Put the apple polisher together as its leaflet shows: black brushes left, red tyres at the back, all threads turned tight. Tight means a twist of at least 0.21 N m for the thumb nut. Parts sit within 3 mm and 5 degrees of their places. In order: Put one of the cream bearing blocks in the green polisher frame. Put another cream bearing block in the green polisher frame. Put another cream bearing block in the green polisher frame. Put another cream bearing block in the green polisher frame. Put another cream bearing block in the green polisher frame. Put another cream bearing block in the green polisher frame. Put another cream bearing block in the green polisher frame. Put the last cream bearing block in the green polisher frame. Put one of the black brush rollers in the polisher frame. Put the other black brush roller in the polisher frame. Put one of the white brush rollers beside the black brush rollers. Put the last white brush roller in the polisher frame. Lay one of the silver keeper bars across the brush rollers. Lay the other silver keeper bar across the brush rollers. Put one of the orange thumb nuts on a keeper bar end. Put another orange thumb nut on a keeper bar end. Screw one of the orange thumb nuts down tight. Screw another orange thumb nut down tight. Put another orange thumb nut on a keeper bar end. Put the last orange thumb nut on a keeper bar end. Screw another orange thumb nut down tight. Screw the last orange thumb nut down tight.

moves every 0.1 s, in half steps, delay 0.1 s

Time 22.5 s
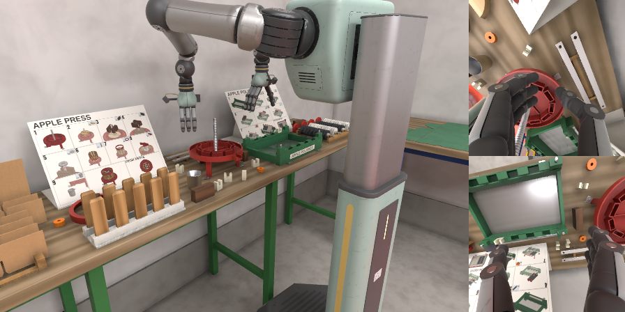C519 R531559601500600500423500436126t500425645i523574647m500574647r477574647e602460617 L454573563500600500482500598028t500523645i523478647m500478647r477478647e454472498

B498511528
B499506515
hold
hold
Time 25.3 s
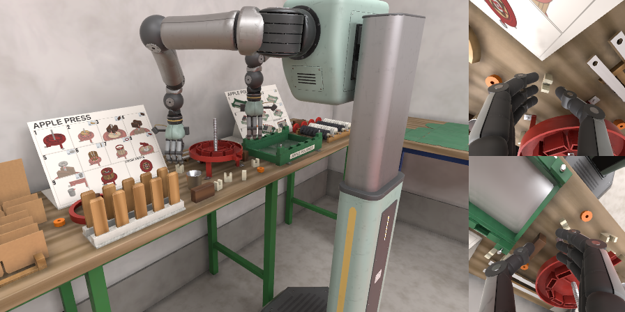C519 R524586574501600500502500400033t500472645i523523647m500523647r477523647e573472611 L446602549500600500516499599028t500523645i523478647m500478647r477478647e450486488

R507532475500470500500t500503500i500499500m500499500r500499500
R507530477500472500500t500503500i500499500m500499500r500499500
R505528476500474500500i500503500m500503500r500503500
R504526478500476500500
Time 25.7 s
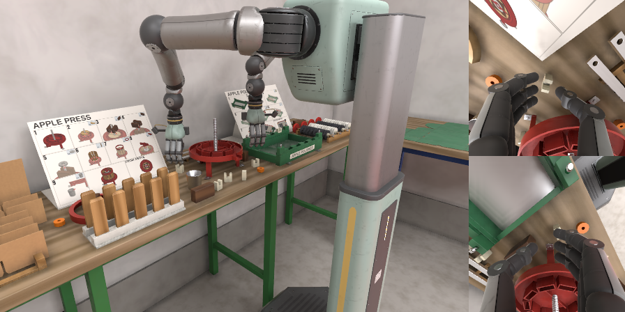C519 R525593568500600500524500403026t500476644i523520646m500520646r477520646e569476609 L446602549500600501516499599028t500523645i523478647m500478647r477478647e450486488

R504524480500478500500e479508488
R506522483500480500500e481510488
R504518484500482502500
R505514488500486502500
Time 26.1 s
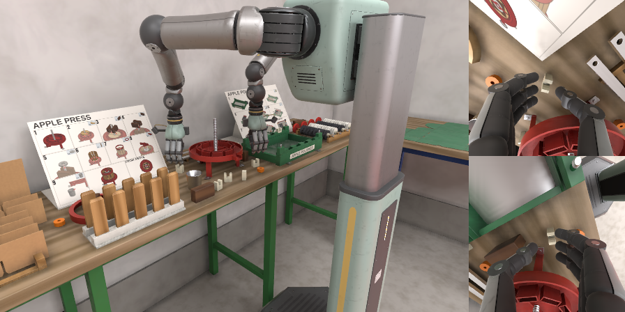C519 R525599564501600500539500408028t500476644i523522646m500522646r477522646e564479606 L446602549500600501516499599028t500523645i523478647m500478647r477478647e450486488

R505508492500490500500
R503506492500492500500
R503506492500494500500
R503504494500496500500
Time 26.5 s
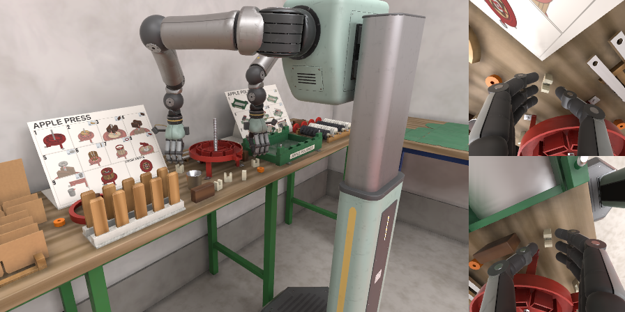C519 R526601563500600500547500412028t500476644i523522646m500522646r477522646e562481605 L446602549500600501516499599028t500523645i523478647m500478647r477478647e450486488

hold
hold
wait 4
L504498500
hold
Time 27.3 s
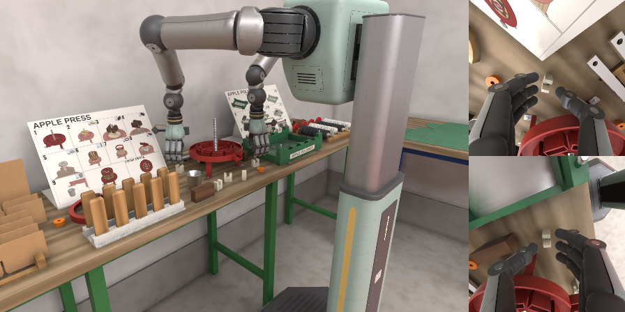C519 R526601562500600500547500412028t500476644i523522646m500522646r477522646e562481605 L446602549500600501516499599028t500523645i523478647m500478647r477478647e450486488

hold
hold
R500506498 L506502499
R496512498 L508508499
R494522495e496528500 L510518497498502502500
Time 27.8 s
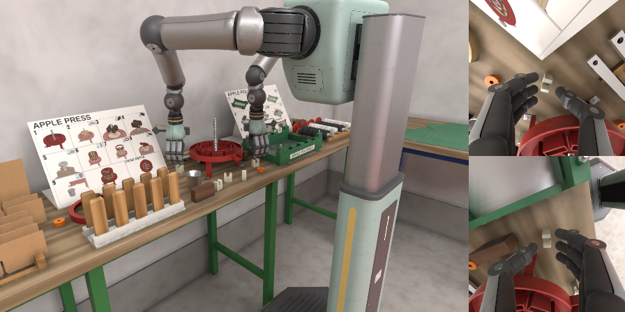C519 R525602562500600500547500412028t500476644i523522646m500522646r477522646e562482605 L446602549500600501516499599028t500523645i523478647m500478647r477478647e450486488

R494528495i500499500m500499500r500499500e502542504 L508524497t500498500i500502500m500502500r500502500
R496530498t500504500i500496500m500496500r500496500 L508526499500502500500t500495500i500506500m500505500r500505500
R500526500500498500500t500507500i500492500m500492500r500492500 L504522498t500492500m500508500r500508500
R502516500t500510500i500491500m500491500r500491500 L502514498t500495500i500505500m500505500r500505500
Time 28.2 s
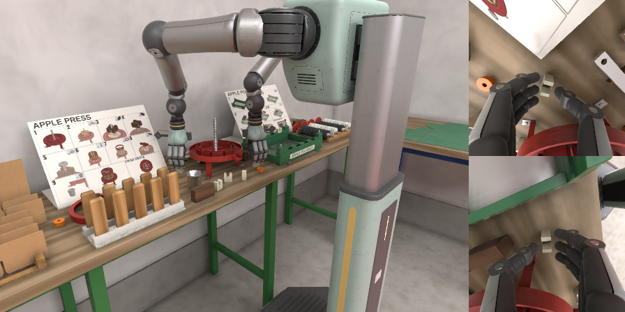C519 R524608562500600500547500412024t500478644i523520646m500520646r477520646e561489605 L448608549500600500517500598022t500521645i523481647m500481647r477481647e451490490

R504512498t500502500i500499500m500499500r500499500 L502510496t500495500i500506500m500505500r500505500
Ri500500501m500500501r500500501 Lt500499500i500501500m500501500r500501500
Rt500499500i500498500r500498500 Lt500496499i500502499m500502499r500502499
Rt500502500i500499500m500499500r500499500 L502498500t500495498i500502499m500503499r500502499
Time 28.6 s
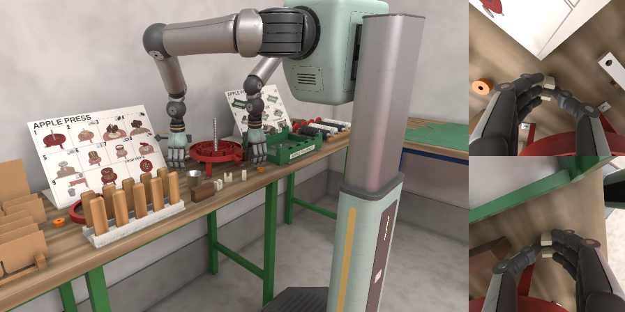C519 R524611562500600500548500412017t500482644i523515647m500516647r477515647e561491604 L448610549500600500517500598013t500516645i523486647m500485647r477486646e451491490

Rt500506499i500497499m500497499r500497499 Lr500503499
Rt500502501i500497500m500496500r500497500 Lm500504499r500502500
hold
Rt500501500i500499500m500498499r500499500
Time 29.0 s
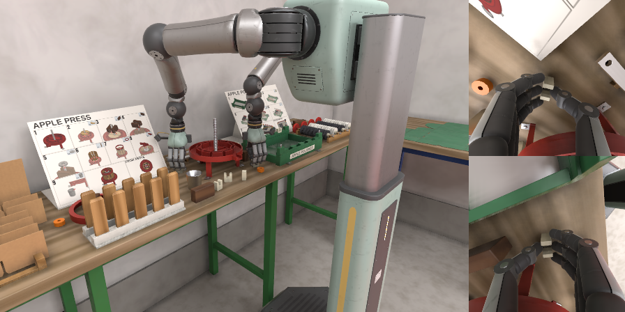C519 R524611562500600500548500412013t500484645i523513647m500514647r477512646e561491604 L448610549500600500517500598012t500514644i523488646m500485647r477488646e451491490

Rt500502499
R502498500t500505498i500498499m500497499r500498499 L502496498
R502490500 L502488498
R504478504 L498474496i500501500
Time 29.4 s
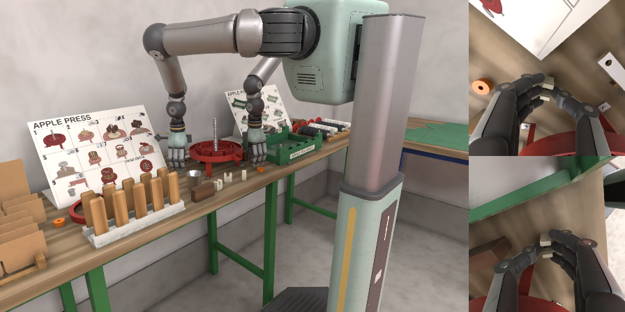C519 R524610562500600500548500412012t500485645i523511646m500514647r477511646e561491604 L448609549500600500517500598012t500514644i523488646m500485647r477488646e451491490

R510462517502498502500m500496499 L489458487
R518452534502496502500 L479448472
R524448553502494502500 L464444458m500505499
R531450568504494500500 L459450451
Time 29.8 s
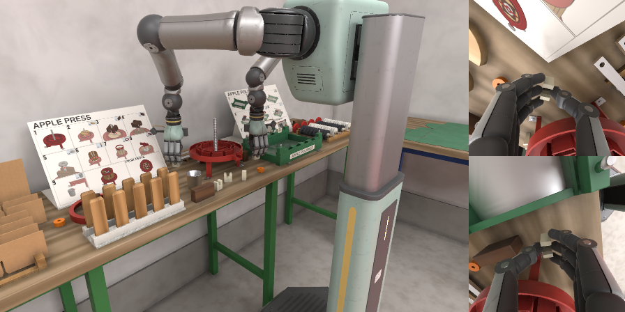C519 R526602567499600501550501413011t500485644i523511646m500514647r477510646e565485608 L444600545500600500517500598012t500514644i523488646m500485647r477488646e449486485

R534458578504492500500e572472538 L464466458e487490456
R537468584504490502500e586488539 L475478471m500505498e489508471
R539478591504490502500e587494535 L488490485
R540484593504490502500e591506532 L499496494
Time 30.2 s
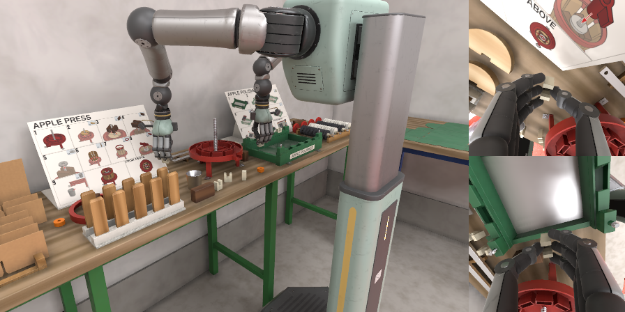C519 R533594585497600504555505417011t500485644i523511646m500514647r477510646e581478616 L436594537500600500517500598011t500514644i523488646m500485647r477488646e446482474

R540486593504490502500e588506526
R540488591506490503500e582508519
R540488593506490503500e585512515
R540488591506490503500
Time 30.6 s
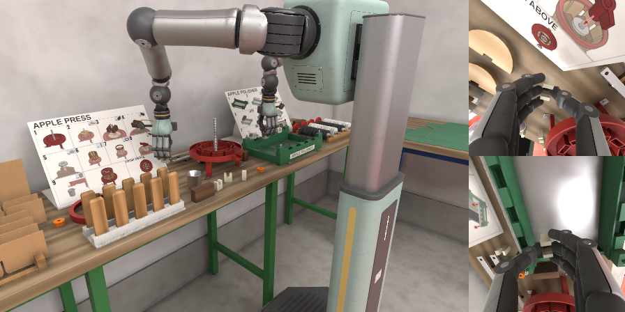C519 R541591605495600506562508422011t500485644i523511646m500514647r477510646e601479622 L436594537500600500517500598011t500514644i523488646m500485647r477488646e446483473

R539488591506490505500
R537492588504490504500e568510501
R533496582504490502500e554518500
R531502568504492500500e532512499
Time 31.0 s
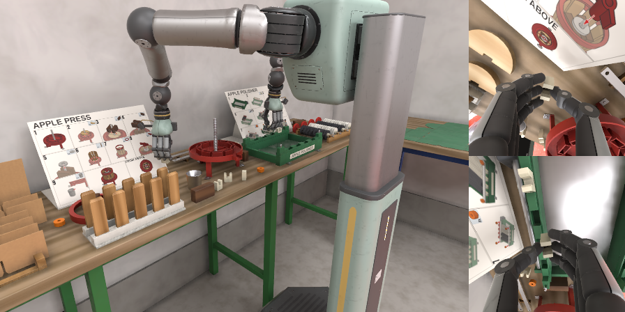C519 R548589625492599509567512427011t500485644i523511646m500514647r477510646e617481623 L436594537500600500517500598011t500514644i523488646m500485647r477488646e446483474

R521504547504494502500
R511506525
R507504511
hold
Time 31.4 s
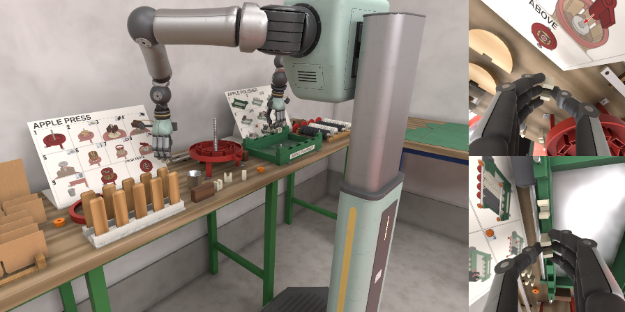C519 R552591635490599510569514429011t500485644i523511646m500514647r477510646e624483623 L436594537500600500517500598011t500514644i523488646m500485647r477488646e446482474

hold
hold
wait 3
R498498496 L500498498
hold
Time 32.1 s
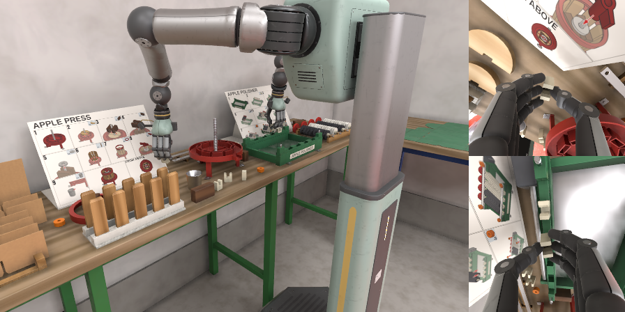C519 R552591635490599510569514429011t500485644i523511646m500514647r477510646e624483623 L436594537500600500517500598011t500514644i523488646m500485647r477488646e446482474

hold
hold
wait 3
R498504496502502504500m500495498
R499512494503504508500
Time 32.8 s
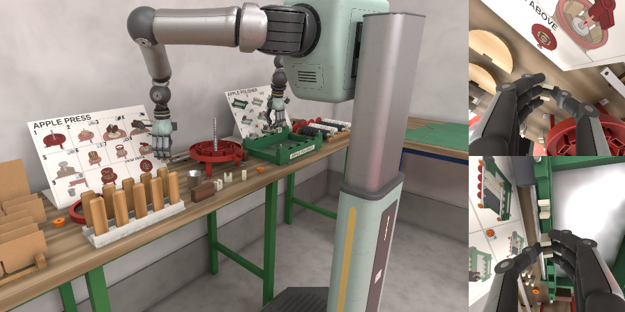C519 R552591635490599510569514429011t500485644i523511646m500514647r477510646e624483623 L436594537500600500517500598011t500514644i523488646m500485647r477488646e446482474

R499516492503506510500
R499514492503506512500
R499512494
R503512494504500504500 Lt500497500m500506498
